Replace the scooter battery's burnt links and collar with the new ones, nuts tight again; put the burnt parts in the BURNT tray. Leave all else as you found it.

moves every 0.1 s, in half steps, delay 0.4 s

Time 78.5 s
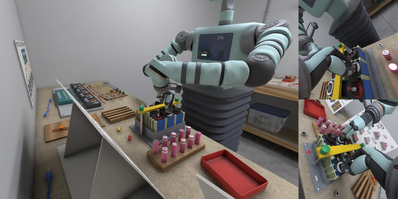C520 R523565424500600500457500410002t513529604i513550605m505537561e505541512 L527565396500600500455500411005t513474604i513450605m505463562e584517360

R502498502500392500500i503483493 L502496498500390502500i500505498e583534463
R500498500500388498500e472456497 L502498498500386502500t502492498i501508498m500500497
R500498502500388498500m500500498 L502498498500388502500t502491497i501510497
R500498502500388498500 L502498500500388502500t502490497i502512496m500500498
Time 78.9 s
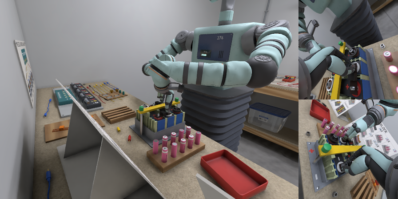C520 R523565424500600501472501404001t513529604i513550606m505537558e503538514 L527565395500600499470499405002t512472604i514451605m505463559e587518358

R500498500500388498500e489480430 L502498500500386502500t501490496i502514494m500500498e548516490
R502496500500388498500m500500498 L502496500500386502500t501488496i502515494m500500498
R502496502500388500500 L502498502500388502500m500500498
R502496502500398500500t501511496i502487495 L502496502500396504500t501491497i502511496e489544530
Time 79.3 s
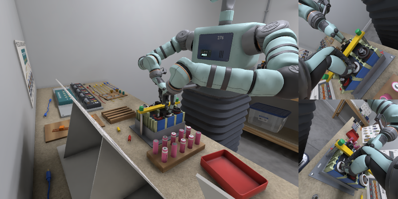C520 R523565425499600501553501415001t513530604i514550606m505537556e496528514 L527565395501600498552498414002t513471604i513449605m506463556e605523350

R502496502500438500500t500504499i500496499m500500501 L502496500500436504500t501497499i501503499m500500501
R502496502500488500500t500499500i500501500 L502496500500486502500t501500500i500499500
R502498502500546502500t500499500i500501500 L502498504498544498500t500501500i500498500
R502498502500592502500t500499500i500502500 L502498504498592498500t499501500i499498500
